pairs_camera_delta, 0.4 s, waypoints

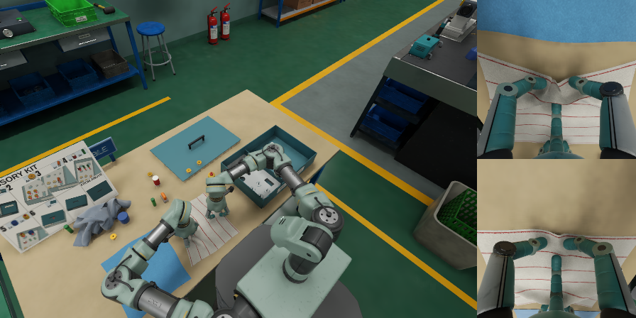R -103 255 1149, -6 64 77, 24 75 -61, 28, tips 0 -25 143, 18 10 142, -17 10 142. L -226 340 1069, -5 64 77, -96 -25 14, 40, tips 0 30 144, 22 -13 144, -24 -14 144. Base. Camera 1062, 5 -64 -77

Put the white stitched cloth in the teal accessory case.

R: position x=+0 y=+0 z=+0 grip=+49 thumb thumb_x=+0 thumb_y=-23 thumb_z=+3 index index_x=+22 index_y=+13 index_z=+4 middle middle_x=-23 middle_y=+13 middle_z=+4 | L: position x=+0 y=+0 z=+0 rotation rx=+0.0 ry=+0.0 rz=+0.1 grip=+1 thumb thumb_x=+0 thumb_y=-1 thumb_z=+1 index index_x=+1 index_y=+0 index_z=+1 middle middle_x=-1 middle_y=+0 middle_z=+1 | base forward=+0 left=+0 turn_left=+0.0
